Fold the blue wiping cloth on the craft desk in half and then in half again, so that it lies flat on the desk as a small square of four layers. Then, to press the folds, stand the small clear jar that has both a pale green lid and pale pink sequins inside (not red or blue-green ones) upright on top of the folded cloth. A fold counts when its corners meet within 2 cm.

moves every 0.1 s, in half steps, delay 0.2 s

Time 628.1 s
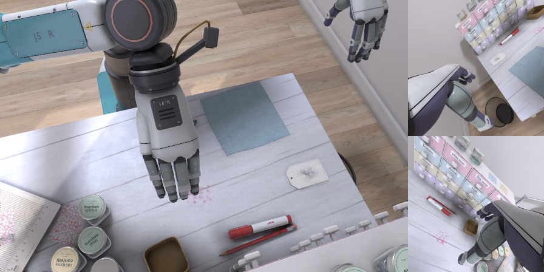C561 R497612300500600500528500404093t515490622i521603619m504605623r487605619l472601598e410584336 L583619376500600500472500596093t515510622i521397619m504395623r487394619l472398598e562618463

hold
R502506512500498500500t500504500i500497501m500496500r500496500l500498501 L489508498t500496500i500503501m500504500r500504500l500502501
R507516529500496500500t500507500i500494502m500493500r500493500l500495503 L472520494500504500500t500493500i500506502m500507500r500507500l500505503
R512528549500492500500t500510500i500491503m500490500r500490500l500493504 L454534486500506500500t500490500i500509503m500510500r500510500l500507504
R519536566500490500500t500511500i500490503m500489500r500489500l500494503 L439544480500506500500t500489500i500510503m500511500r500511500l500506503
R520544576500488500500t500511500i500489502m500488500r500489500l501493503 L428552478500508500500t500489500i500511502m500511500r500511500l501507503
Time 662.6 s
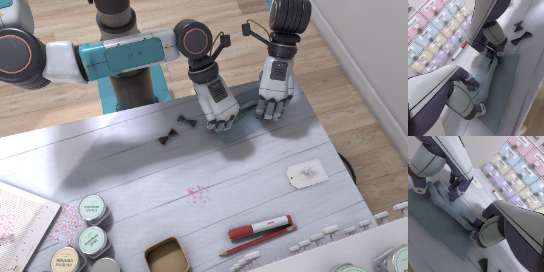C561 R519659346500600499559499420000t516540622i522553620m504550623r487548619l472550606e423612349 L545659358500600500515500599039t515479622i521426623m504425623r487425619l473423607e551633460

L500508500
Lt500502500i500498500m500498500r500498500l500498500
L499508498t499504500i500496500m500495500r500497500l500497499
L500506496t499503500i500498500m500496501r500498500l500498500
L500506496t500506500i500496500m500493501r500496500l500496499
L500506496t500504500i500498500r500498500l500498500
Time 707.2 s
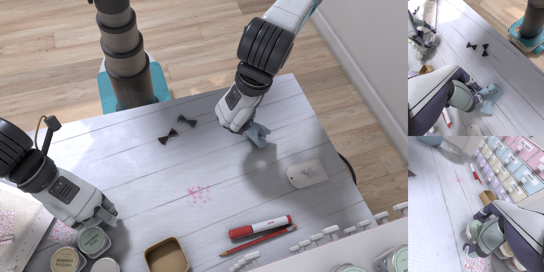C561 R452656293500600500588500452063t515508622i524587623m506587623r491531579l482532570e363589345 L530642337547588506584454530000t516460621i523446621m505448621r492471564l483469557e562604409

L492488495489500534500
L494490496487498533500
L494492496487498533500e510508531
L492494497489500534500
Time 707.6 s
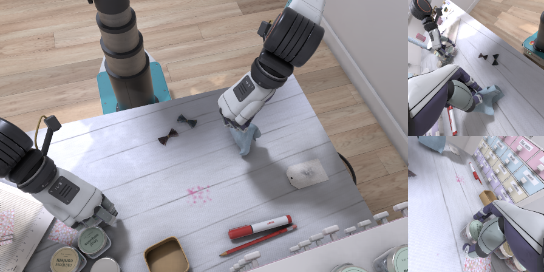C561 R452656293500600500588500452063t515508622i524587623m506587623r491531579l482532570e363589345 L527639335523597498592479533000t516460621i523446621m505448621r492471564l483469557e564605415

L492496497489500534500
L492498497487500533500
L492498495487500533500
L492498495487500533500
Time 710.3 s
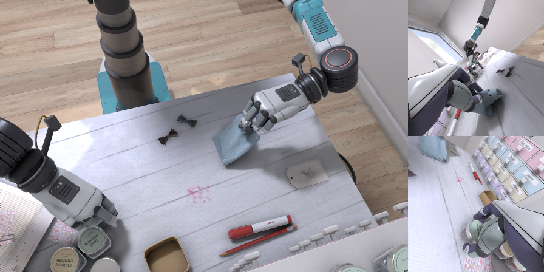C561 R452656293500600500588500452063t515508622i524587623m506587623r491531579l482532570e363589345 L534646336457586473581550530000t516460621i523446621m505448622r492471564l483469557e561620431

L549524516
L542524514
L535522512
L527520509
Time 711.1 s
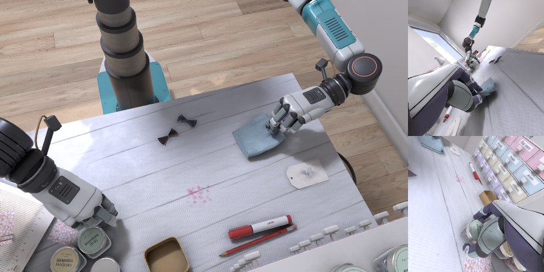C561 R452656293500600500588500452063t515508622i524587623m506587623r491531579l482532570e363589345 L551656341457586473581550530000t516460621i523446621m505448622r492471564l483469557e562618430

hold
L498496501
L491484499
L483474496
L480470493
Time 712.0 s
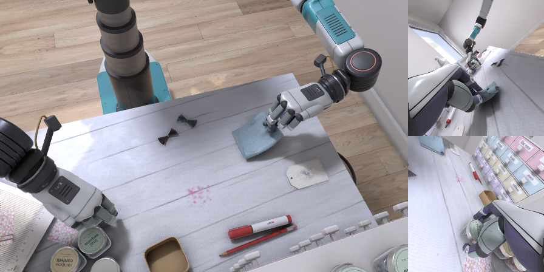C561 R452656293500600500588500452063t515508622i524587623m506587623r491531579l482532570e363589345 L547651340457586473581550530000t516460621i523446621m505448622r492471564l483469557e562618431

hold
hold
hold
L491488499506502489500
L483474496512502476500
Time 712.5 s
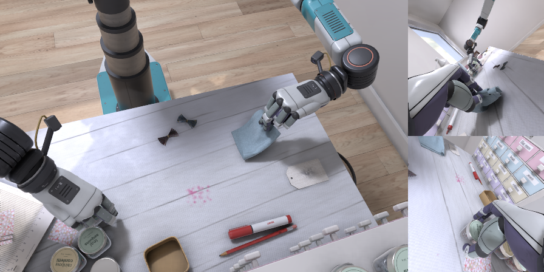C561 R453656293500600500588500452063t515508622i524587623m506587623r491531579l482532570e363589345 L544648339457586473581550530000t516460621i523446621m505448622r492471564l483469557e563618431

L481466495516502470500e521462488
L481468495518504469500e518462480
L485478495516502470500
L490488497516500468500
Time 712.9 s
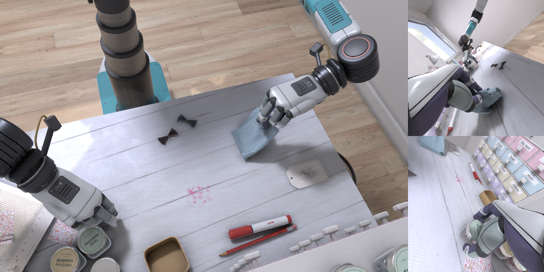C561 R452656293500600500588500452063t515508622i524587623m506587623r491531579l482532570e363589345 L541644338470593481588535532000t516460621i523446621m505448622r492471564l483469557e565613430

L494494500514500469500
L496496500514500469500
L496498500516500468500
L495498498515500466500
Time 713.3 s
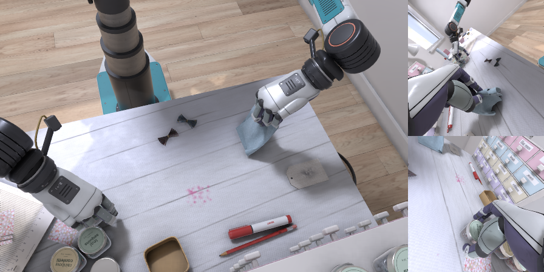C561 R452656293500600500588500452063t515508622i524587623m506587623r491531579l482532570e363589345 L540641338493600493594509534000t516460621i523446621m505448621r492471564l483469557e567607425

L495500498513500467500
L496500500514500469500
L498502501516500468500
L498504501515500466500
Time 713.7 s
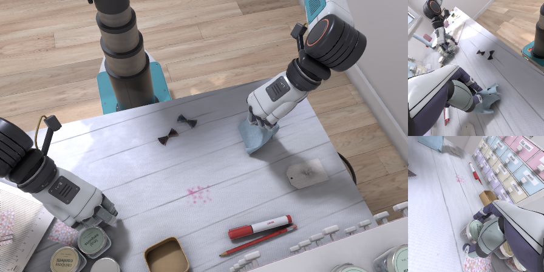C561 R452656293500600500588500452063t515508622i524587623m506587623r491531579l482532570e363589345 L540641338518598505592482533000t516460621i523446621m505448621r492471564l483469557e566604418

L503508501513500467500
L508512503511500468500
L512516504511500468500
L510518505511500468500
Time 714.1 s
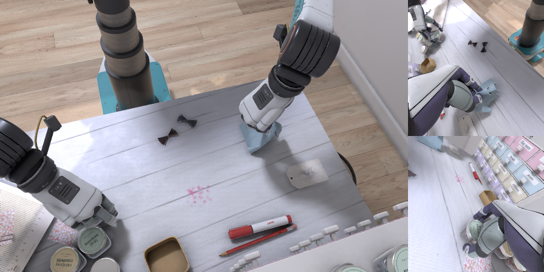C561 R452656293500600500588500452063t515508622i524587623m506587623r491531579l482532570e363589345 L541642338541590515585456530000t516460622i523446621m505448621r492471564l483469557e564602411

L510516503510500470500
L508512503509500473500
L505506502
hold
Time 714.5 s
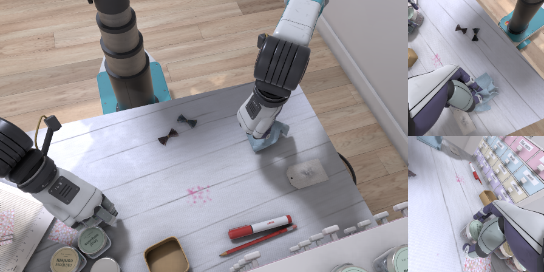C561 R452656293500600500588500452063t515508622i524587623m506587623r491531579l482532570e363589345 L544645339561576523571435526000t516460622i523446621m505448621r492471564l483469557e561601406

L501498502500500500500
hold
hold
hold
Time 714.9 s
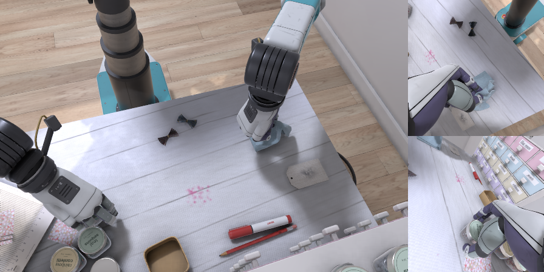C561 R452656293500600500588500452063t515508622i524587623m506587623r491531579l482532570e363589345 L545646340566571524567430524000t516460622i523446621m505448621r492471564l483469557e560601405

hold
hold
hold
L498510501498502505500
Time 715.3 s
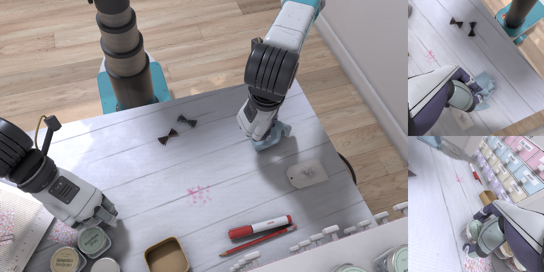C561 R452656293500600500588500452063t515508622i524587623m506587623r491531579l482532570e363589345 L545646340566571524567430524000t516460622i523446621m505448621r492471564l483469557e560601405

L496518500495502515500
L493516498491500523500
L493510498489500528500
L491510499488500530500
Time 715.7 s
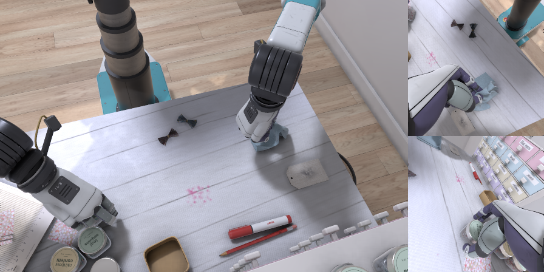C561 R452656293500600500588500452063t515508622i524587623m506587623r491531579l482532570e363589345 L544649339559578521574437526000t516460622i523446621m505448621r492471564l483469557e561603407

L491510499489500532500
L491510499489500532500
L490510497490500530500
L493508498491500527500
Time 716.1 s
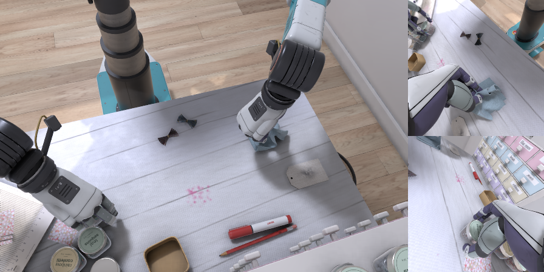C561 R452656293500600500588500452063t515508622i524587623m506587623r491531579l482532570e363589345 L541651339541590515585456530000t516460622i523446621m505448621r492471564l483469557e563605412

L493506498491500523500e507504519
L496504500494500513500
hold
hold
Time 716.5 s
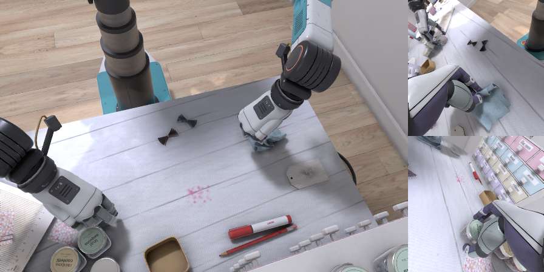C561 R453656293500600500588500452063t515508622i524587623m506587623r491531579l482532570e363589345 L539653338524597508591475532000t516460621i523446621m505448621r492471564l483469557e564607417

hold
L510502505502498495500
L518504508503498492500
L523504509502500493500
L525502510501500497500
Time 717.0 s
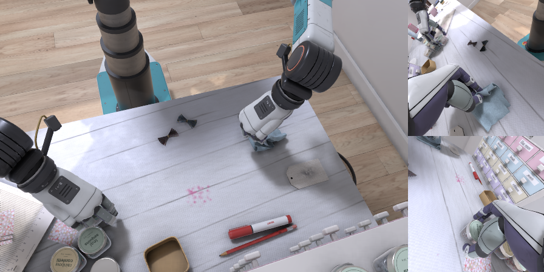C561 R452656293500600500588500452063t515508622i524587623m506587623r491531579l482532570e363589345 L540654338525597509591474533000t516460621i523446621m505448621r492471564l483469557e565607418

L528502511
L528500513
L528500513
L530500510
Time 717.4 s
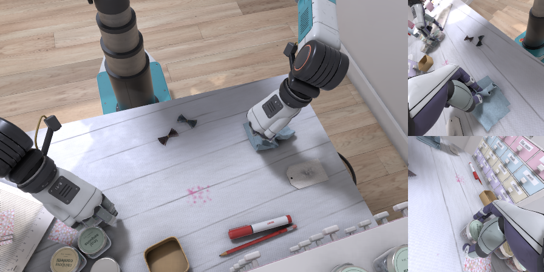C561 R452656293500600500588500452063t515508622i524587623m506587623r491531579l482532570e363589345 L546655340527596510590471533000t516460622i523446621m505448621r492471564l483469557e566605420

L527500509
L524500508
L513498506
L503498503
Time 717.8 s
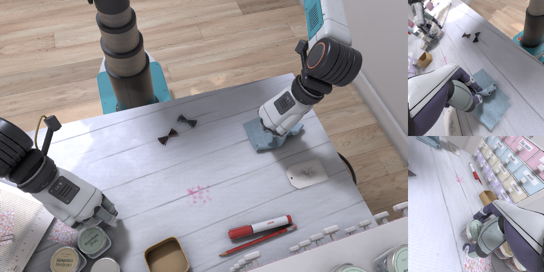C561 R452656293500600500588500452063t515508622i524587623m506587623r491531579l482532570e363589345 L552655342527596510590471533000t516460622i523446621m505448621r492471564l483469557e568605422

hold
hold
L503504501497500510500
L505510502493500520500
L508512503490500525500
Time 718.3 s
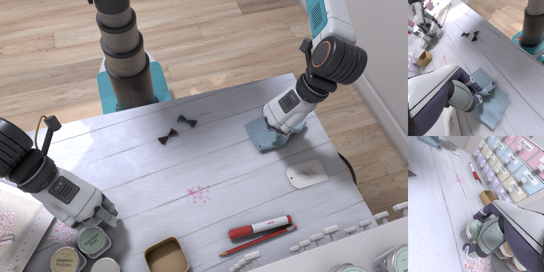C561 R452656293500600500588500452063t515508622i524587623m506587623r491531579l482532570e363589345 L554655343527596510590471533000t516460622i523446621m505448621r492471564l483469557e568604423

L508512503489500528500
L505512502490500525500
L505510502493500520500
L503506501495500510500
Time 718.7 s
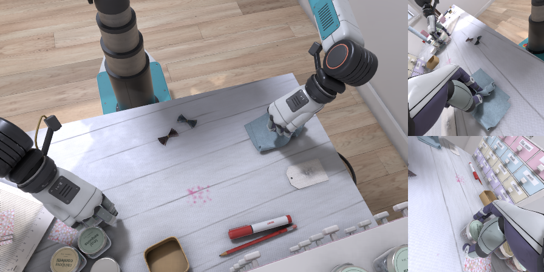C561 R452656293500600500588500452063t515508622i524587623m506587623r491531579l482532570e363589345 L555658343507600503594492534000t516460621i523446621m505448621r492471564l483469557e568607427

L501506502
hold
hold
hold
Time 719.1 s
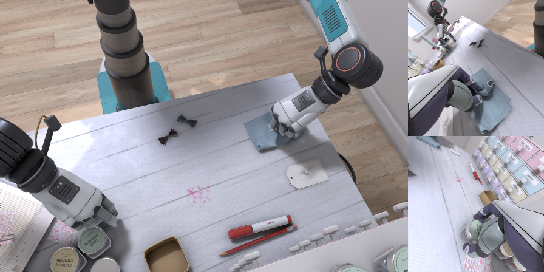C561 R452656293500600500588500452063t515508622i524587623m506587623r491531579l482532570e363589345 L555659343500600500594500534000t516460621i523446621m505448621r492471564l483469557e568608427

hold
L498504501
hold
Lt501484493m500506497
L501502502t501492496i500502499m501499499r500500502l500500502
Lt500508500i501488502m501486502r499499507l500499509
Lt499519500i500481502m500481501r499498513
L498500501t499523501i500482502m500482501l500499511
Lt499516501i499484500m500480501r500498506
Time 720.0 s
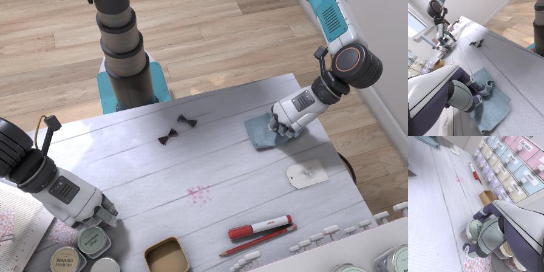C561 R452656293500600500588500452063t515508622i524587623m506587623r491531579l482532570e363589345 L555659343500600500594500534005t516462621i524442622m506442622r492471569l483469561e568608427

L500500500i499486499m500484500l500499502
Li500489499m500487500l500499502
Li500493499l500499502
Li501501500
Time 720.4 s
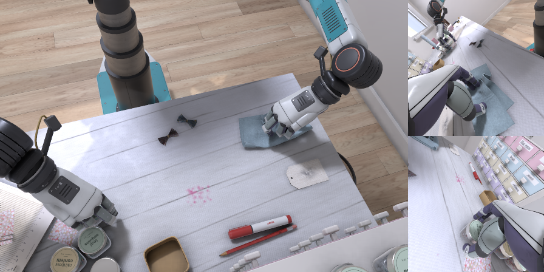C561 R452656293500600500588500452063t515508622i524587623m506587623r491531579l482532570e363589345 L555659343500600500594500534042t515481622i523424623m506423623r492469578l482468569e568608427

Lt500494499i500504500m500499500l500500501
Lt501488498i500508501m500505500r500501497l500500498
Lt501482496i500510500m500509499r500501496l501501496
Lt502483496i500509500m500510499
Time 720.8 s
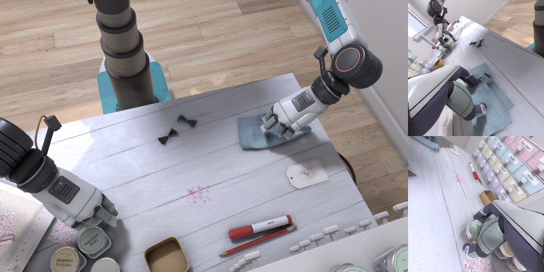C561 R452656293500600500588500452063t515508622i524587623m506587623r491531579l482532570e363589345 L555659343500600500594500534045t515479622i523420622m506416622r492468578l482468570e567608427

Lt501489497r500501496l502501496
Lt499516503i500496500m500500501r500499502l500500504
Li500493500l500500504
Li501492501
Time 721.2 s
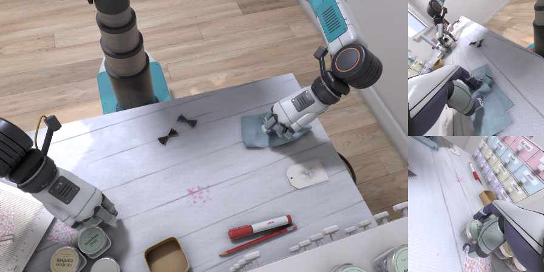C561 R452656293500600500588500452063t515508622i524587623m506587623r491531579l482532570e363589345 L555659343500600500594500534018t517461618i523430622m506426621r492470574l483469565e568608427

Lm500499501r499500501l500499502
hold
Lm500499501
Ll500499501
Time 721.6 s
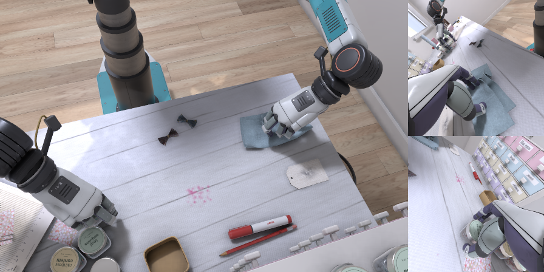C561 R452656293500600500588500452063t515508622i524587623m506587623r491531579l482532570e363589345 L555659343500600500594500534042t515481622i524422623m506424623r491468578l482468569e567608427

hold
Li500500499
Li499501499
L500496500
L500486500i500501500
L499474503t500502500i500499500m500497499
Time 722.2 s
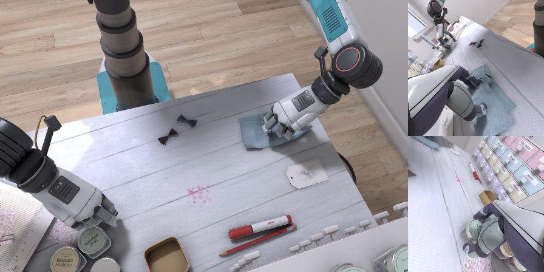C561 R452656293500600500588500452063t515508622i524587623m506587623r491531579l482532570e363589345 L555659343500600500594500534043t515481622i524423623m506424623r491468578l482468570e568608427

L491472510501500502500t500503500i500498500
L482478520499498503500
L477488528499496503500m500499500
L474496532500494504500
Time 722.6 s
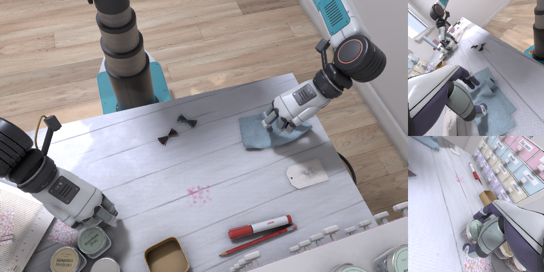C561 R452656293500600500588500452063t515508622i524587623m506587623r491531579l482532570e363589345 L553654345500600500594500535047t515483622i523421623m506421622r491468578l482468570e569606430

L473500530500496504500
L479500523499496503500
L490498512
L496498506501500502500
